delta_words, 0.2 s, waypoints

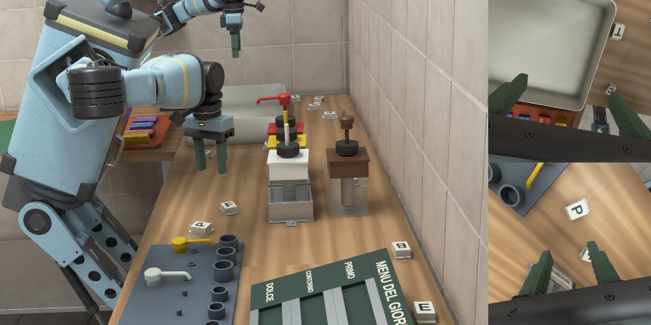R -105 526 1479, 1 100 -1, -82 1 57, 48. L -48 393 2197, 0 100 0, -4 0 -100, 110. Base. Camera 684, -2 33 94, 100 6 0

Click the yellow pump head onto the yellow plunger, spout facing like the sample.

R left 27 down 19 near 41 cw 19 tipleft 1 L away 1 tipaway 0 B499500500
